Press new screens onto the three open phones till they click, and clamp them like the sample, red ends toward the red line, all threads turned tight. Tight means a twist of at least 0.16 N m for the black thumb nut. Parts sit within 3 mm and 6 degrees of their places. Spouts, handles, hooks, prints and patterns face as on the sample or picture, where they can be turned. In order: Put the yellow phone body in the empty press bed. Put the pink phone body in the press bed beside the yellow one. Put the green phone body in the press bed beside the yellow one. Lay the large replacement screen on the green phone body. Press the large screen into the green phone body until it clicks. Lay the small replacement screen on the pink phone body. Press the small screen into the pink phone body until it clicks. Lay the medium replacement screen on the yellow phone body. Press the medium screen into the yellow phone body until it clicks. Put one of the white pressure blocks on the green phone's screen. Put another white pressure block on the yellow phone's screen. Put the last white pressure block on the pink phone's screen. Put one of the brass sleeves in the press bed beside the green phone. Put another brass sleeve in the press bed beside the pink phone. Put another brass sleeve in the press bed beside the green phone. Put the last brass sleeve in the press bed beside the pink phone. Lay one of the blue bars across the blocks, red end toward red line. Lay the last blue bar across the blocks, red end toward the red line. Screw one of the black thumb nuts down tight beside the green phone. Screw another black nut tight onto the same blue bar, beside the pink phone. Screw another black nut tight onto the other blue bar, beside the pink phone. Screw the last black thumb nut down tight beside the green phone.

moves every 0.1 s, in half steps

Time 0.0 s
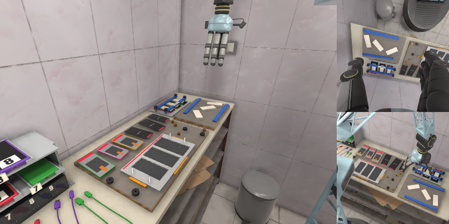C526 R556530457500600501464500407152t500408676i530590678m500590678r470590678e580356414

hold
Ri500503499r500503499
Ri500513494r500513494
Ri500521490r500521490
Ri500528482r500528482
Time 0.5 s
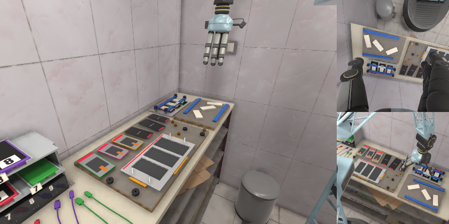C526 R557530457500600501464500407152t500408676i530606671m500590678r470606671e580356414

Ri500521485r500521485
Ri500512490r500512490
hold
Ri500508494r500508494
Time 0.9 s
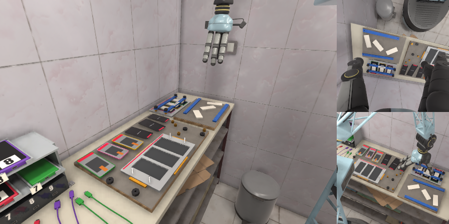C526 R557530457500600501464500407152t500407676i530618663m500590678r470618663e580356414

Ri500507494r500507494
R489504488t500504500m500497500
R474510467498502499500t500507500m500493500
R452518442498504499500t500510500m500490500
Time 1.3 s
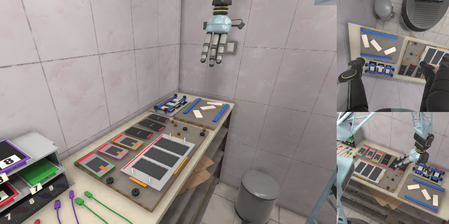C526 R553531453500600500463500407149t500412676i530624657m500585679r470624657e578356413

R433526422500506500500t500511500m500489500
R420530408500506500500t500510499m500490499
R416532400500506500500t500508499m500489499
R414534399500506500500t500507499m500490499
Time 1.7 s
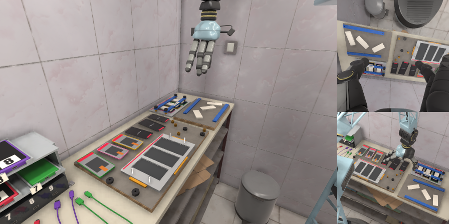C526 R537538434500600500459500409124t500424676i530624657m500571678r470624657e561358409

R415534397500506500500t500506500m500489500
R414534399500506500500t500507500m500489500
R416532400500506500500t500507500m500488500
R414534399500504500500t500508500m500488500
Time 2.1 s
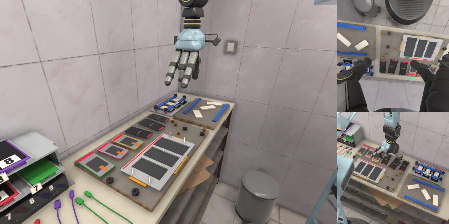C526 R519545413500600500454500411104t500431676i530624657m500558678r470624657e538362400

R414534399500504500500t500509500m500488500
R414534399500506500500t500509500m500488500
R416534400500506500500t500509500m500488500
R419532402500506500500t500509500m500488500
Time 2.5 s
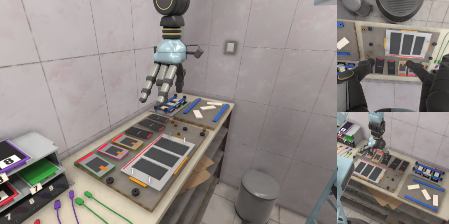C526 R502552393500600500451501413081t500440676i530624657m500544678r470624657e517368385

R423530408500506500500t500510500m500488500
R434524423t500510500m500489500
R452518442499502502500t500509500m500495500
R472512466499502502500t500510500m500496500
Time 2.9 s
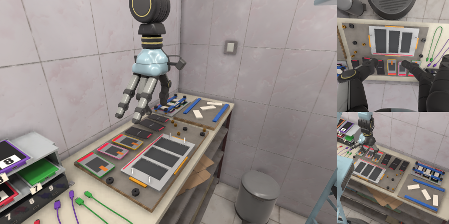C526 R489557378500600500448500414060t500450676i530624657m500534678r470624657e504373371

R490506486t500511500
Rt500512500
Rt500508500m500500501
Rt500507498i500499501m500487497r500499501
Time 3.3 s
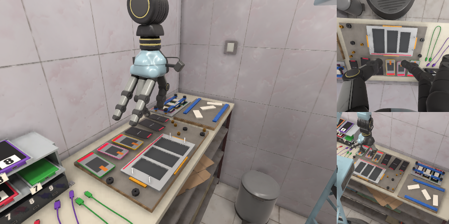C526 R489557377500600500448500415048t500461676i530624657m500532678r470624657e503374370

Rt500501500i500500499m500499500r500500499
Rt500504500m500501500
R499498502i500501499r500501499
Ri500505496r500505496
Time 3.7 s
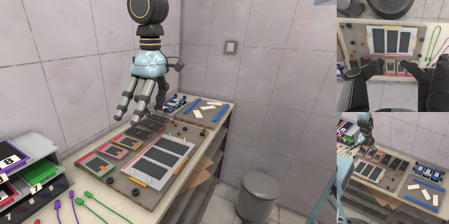C526 R489557377500600500448500415043t500464676i530621661m500531678r470621661e503374370

Ri500505496r500505496e505500493
Ri500503497r500503497
Re508502491
Re510500492
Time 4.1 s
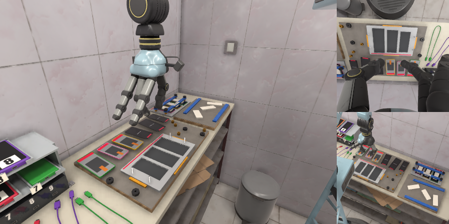C526 R489557377500600500448500415043t500466676i530623659m500531678r470623659e504374369

Ri500503497r500503497e513502492
Re516500491
Re516502491
R500498500e517502490
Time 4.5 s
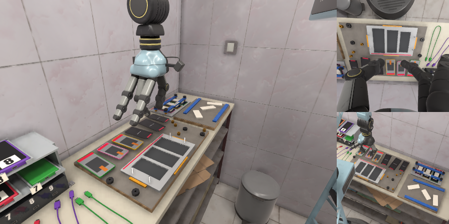C526 R489557377500600500448500415043t500466676i530623659m500531678r470623659e507374367

Re518502488
Re522504486
Re525506485
Re525506485
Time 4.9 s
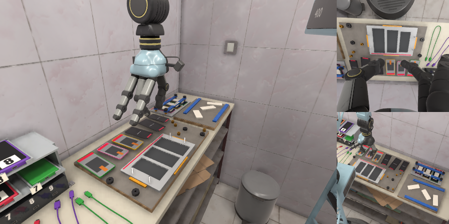C526 R489557377500600500448500415043t500466676i530623659m500531678r470623659e512375365

Re526506484
Rr500503497e529508483
Re530510482
Re531510483
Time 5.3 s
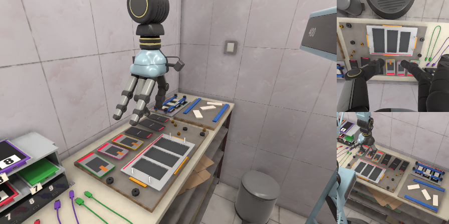C526 R489557377500600500448500415043t500466676i530623659m500531678r470622659e517377362

Re531512483
Ri500503497e531512483
Re530512482
Re530514482
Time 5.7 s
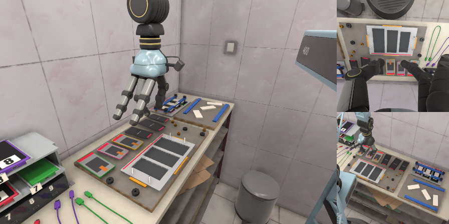C526 R489557377500600500448500415043t500466676i530622659m500531678r470622659e524379358

Re531514483
R500500500e531516483
Re531516483
Re531518483
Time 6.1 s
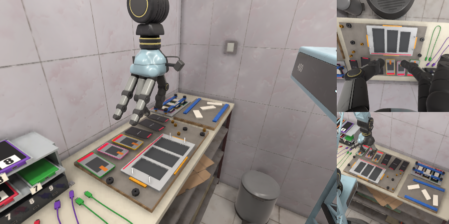C526 R489557377500600500448500415043t500466676i530622659m500531678r470622659e530382355

Re531518483
Re531520483
Re531520483
Re531522483
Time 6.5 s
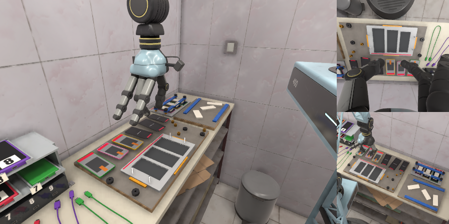C526 R489557377500600500448500415043t500466676i530622659m500531678r470622659e537386351

Re533522484
Re532524486
Re532524486
R500502500e530524484
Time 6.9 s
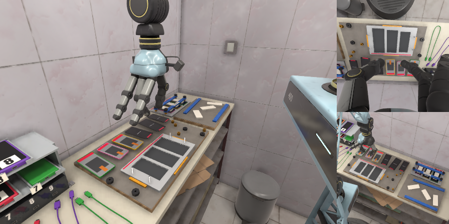C526 R489557377500600500448500415043t500466676i530622659m500531678r470622659e544390348

Re530526484
Re532526486
Re529524486
Re524522490
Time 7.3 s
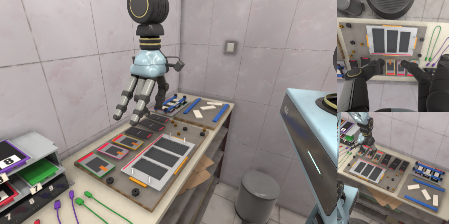C526 R489557377500600500448500415043t500466676i530622659m500531678r470622659e551396345

Re518518491
Re515516493
Re513514495
R500502500e511512495
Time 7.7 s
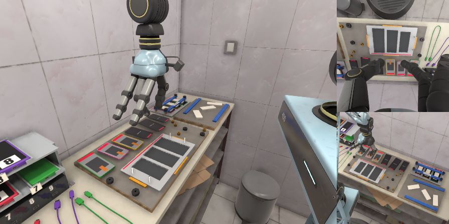C526 R489557377500600500448500415043t500466676i530622659m500531678r470622659e554399343

Re508510496
hold
Re504506498
hold
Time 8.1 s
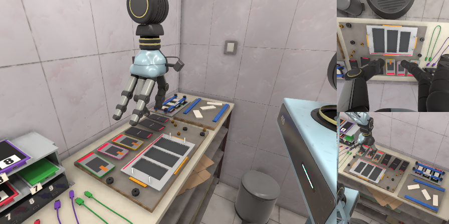C526 R489557377500600500448500415043t500466676i530622659m500531678r470622659e556400342

hold
hold
hold
R486516510
R469532520
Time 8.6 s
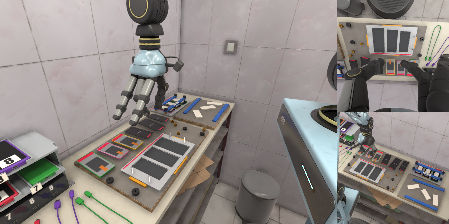C526 R488558378500600500448500415043t500466676i530622659m500531678r470622659e555401343

R450552533
R440560541
R436566546
R433568548
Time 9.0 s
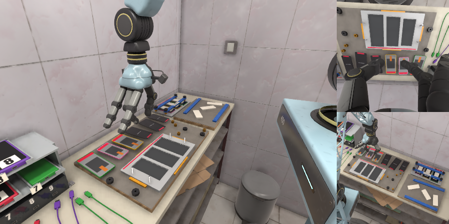C526 R477569386501600500448500415043t500466676i530622659m500531678r470622659e539410351

R433570548
R434570546
R438568544501498503500
R441566539
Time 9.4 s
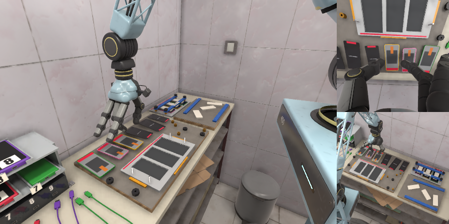C526 R465582394501600500448500415043t500466676i530622659m500531678r470622659e524423360

R456560528
R473548518
R490526508
R498508503
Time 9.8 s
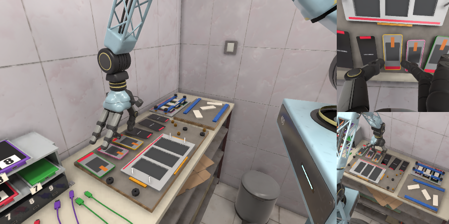C526 R456594399500600500449500414043t500466676i530622659m500531678r470622659e516432365

hold
hold
R506512495500496500500t500501500
R514524487500492500500
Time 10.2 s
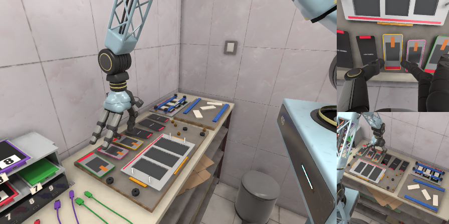C526 R457594399500600500450500414043t500466676i530622659m500531678r470622659e516432366

R514530487500492500500
R510528492
R505518496500498500500
hold
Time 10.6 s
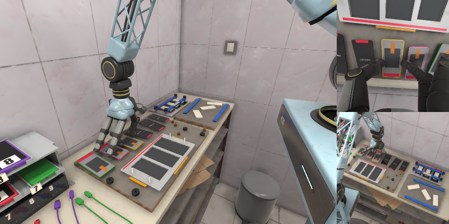C526 R459600397500600500453500412042t500466676i530622659m500531678r470622659e514434367

hold
hold
hold
R500502500e496502492
hold
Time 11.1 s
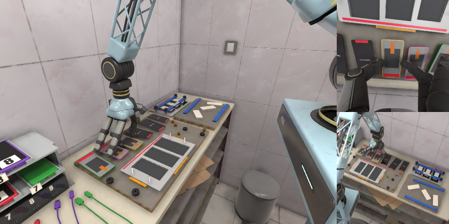C526 R459600397500600500453500412042t500466676i530622659m500531678r470622659e514434366

hold
hold
hold
hold
R500502500
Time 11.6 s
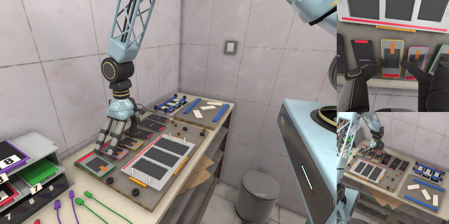C526 R459600397500600500453500412042t500466676i530622659m500531678r470622659e514434366

hold
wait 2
Rt500503500i500502498m500497500r500502498
Rt500507500m500493500
Rt500510500m500490500
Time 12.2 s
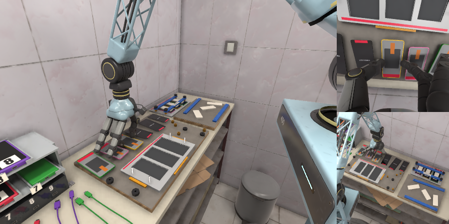C526 R459600397500600500453500412038t500468676i530621660m500529678r470622660e514434366

Rt500502499m500497499
Rt500503499i500501499m500494498r500501499
Rt500506497i500496503m500489496r500496503
Ri500493506r500493506
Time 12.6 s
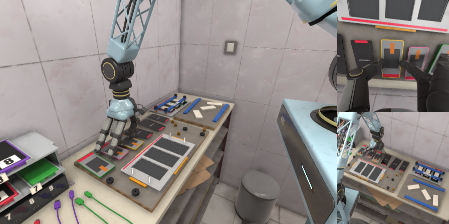C526 R459600397500600500453500412034t500470676i530619662m500527678r470619662e514434366

Ri500492506r500492506
Ri500494504r500494504
hold
Ri500495503r500495503
Ri500493504r500493504
hold
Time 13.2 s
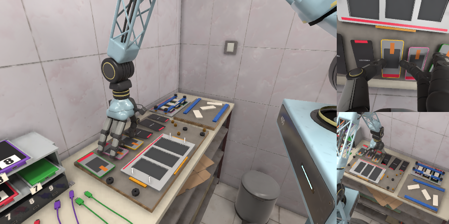C526 R459600397500600500453500412034t500470675i530608670m500527678r470608670e514434366

R500490500i500494503r500494503
R500472500i500495503r500495503
R509448494i500495503r500495503
R527430482500502500500i500495502r500495502
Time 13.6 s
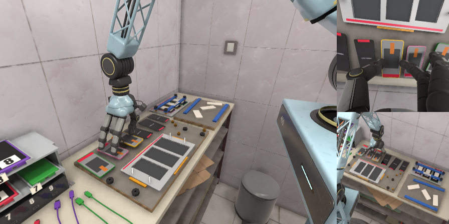C526 R459595397500600500453500412034t500470675i530600674m500527678r470600674e517431364

R551436469500504500500i500498501r500498501
R572460455
R586486446501504498500i500497501r500497501
R592496442i500498501r500498501
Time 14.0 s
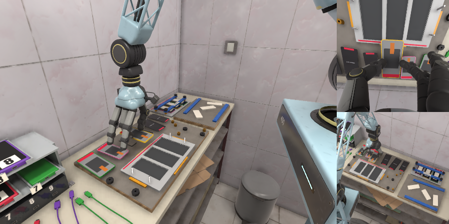C526 R473586389500600500451500413034t500470675i530598675m500527678r470598675e527420358

R589504442498504499500
R584514446498504499500i500499500r500499500
R567528459
R541538472
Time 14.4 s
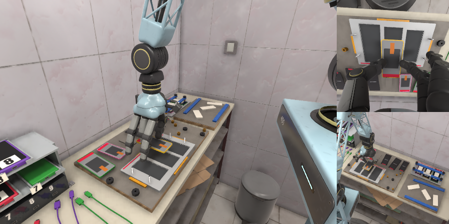C526 R489589378499600500449500414034t500470675i530595676m500527678r470595676e532415355

R520536489
hold
hold
hold
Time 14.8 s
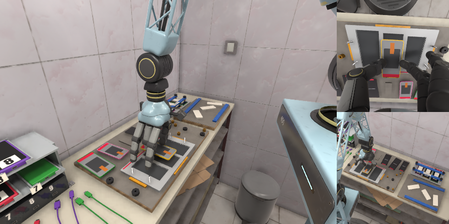C526 R492594376500600500449500414034t500470675i530595676m500527678r470595676e530417356

hold
R507512493
R515522489
R515528489
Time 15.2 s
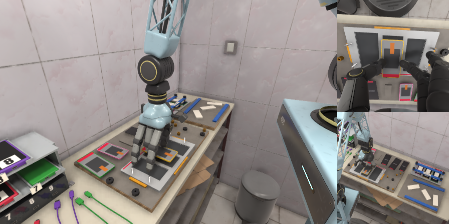C526 R493596375500600500449500414034t500470675i530595676m500527678r470595676e528418357

R509522494
R505516496500502500500
R501510498m500490497
R500504500t500504499i500508496m500493498r500508496
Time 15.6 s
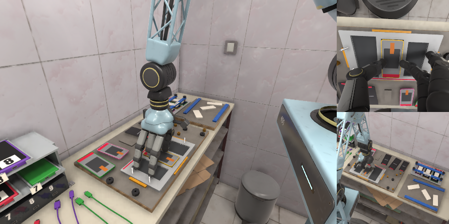C526 R495600374500600500448500415034t500470675i530595676m500527678r470595676e526421358

R500502500t500499500i500520489m500499499r500520489
Rt500496500i500522487m500504500r500522487
Rm500505500r500517489
Ri500516489r500516489
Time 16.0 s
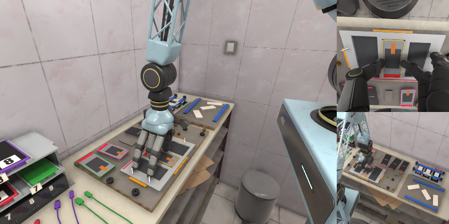C526 R495600375500600501448501415040t500468675i530604672m500531678r470605671e525421358

Ri500517488r500518487
Ri500519486m500502501r500519486
Ri500520485r500521484
Ri500521484r500522483
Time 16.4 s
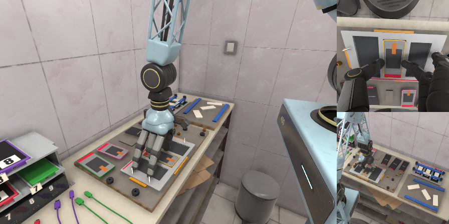C526 R495600375501600501448502415043t500466676i530606670m500533678r470607670e525421357

Ri500524481m500500501r500523481
Ri500526479r500525480
R496496492495498504500i500528476r500527477
R496492495i500529475m500498501r500530473
